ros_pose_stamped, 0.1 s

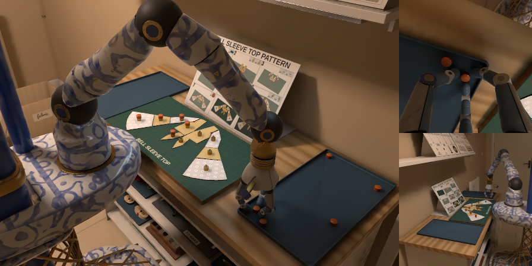R 344 -392 19, 0 -1 -100, 21 98 -1, 28, tips 0 -22 147, 19 11 146, -19 11 146. Base. Camera -207 -798 693, 54 63 -55, 76 -65 0
pose: {position: {x: 0.3437, y: -0.3922, z: 0.0186}, orientation: {x: 0.105, y: 0.994, z: -0.003, w: 0.001}}
gripper: {position: 0.0277}
thumb: {thumb_x: 0.0000, thumb_y: -0.0216, thumb_z: 0.1466}
index: {index_x: 0.0191, index_y: 0.0107, index_z: 0.1463}
middle: {middle_x: -0.0188, middle_y: 0.0115, middle_z: 0.1465}
base: {forward: 0.0000, left: 0.0000, turn_left: 0.000}

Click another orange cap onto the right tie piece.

pose: {position: {x: 0.3432, y: -0.3921, z: 0.0166}, orientation: {x: 0.106, y: 0.994, z: -0.003, w: -0.001}}
gripper: {position: 0.0186}
thumb: {thumb_x: 0.0000, thumb_y: -0.0172, thumb_z: 0.1465}
index: {index_x: 0.0154, index_y: 0.0088, index_z: 0.1464}
middle: {middle_x: -0.0149, middle_y: 0.0086, middle_z: 0.1465}
base: {forward: 0.0000, left: -0.0002, turn_left: 0.000}
